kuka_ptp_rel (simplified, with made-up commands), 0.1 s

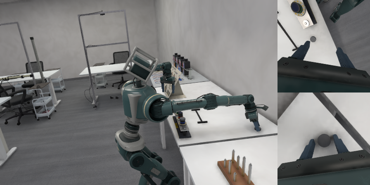R joints 96 29 -123 33 -78 66 56, 672 -437 18, 22 -26 -94, -78 -63 -1, 55. L joints 114 35 -79 119 -61 101 -62, 318 101 212, 0 0 -100, -51 86 0, 80. Torso joints 319. Base. Camera -459 -1242 747, 34 88 -32, 91 -39 -11

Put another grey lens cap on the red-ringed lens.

R: GRIP(15.0)
